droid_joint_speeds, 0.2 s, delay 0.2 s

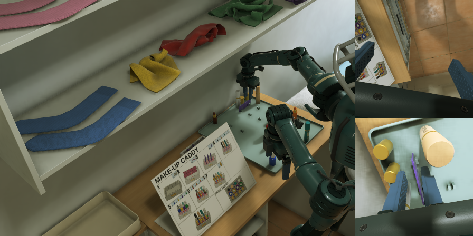R joints 99 104 -126 49 107 -68 -86, 125 -783 64, 1 0 -100, -47 88 -1, 22. L joints 102 9 -76 100 -76 103 -86, 351 -32 330, 0 0 -100, 0 100 0, 110. Torso joints 403. Base. Camera 856 904 1362, -16 -78 -61, -95 28 -12

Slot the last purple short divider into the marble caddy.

[0.15, -0.10, -0.46, -0.10, 0.28, 0.18, -0.09, 0.80, 0.00, 0.00, 0.00, 0.01, 0.00, 0.00, 0.00, 0.00, 0.000, 0.000, 0.000, 0.00]
